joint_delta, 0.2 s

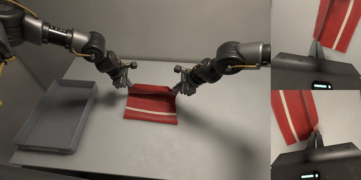R joints 105 28 -125 105 -35 -5 -106, 581 -132 118, 29 35 -89, 96 -5 29, 6. L joints 104 25 -124 104 -35 -6 -103, 579 107 118, 29 -35 -89, -96 -5 -29, 3. Torso joints 731. Base. Head 8 50. Camera 126 11 622, 64 9 -77, 14 -99 0

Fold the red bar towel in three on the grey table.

R489525514564492437429501 L494519502563506441428498 T499 E500500
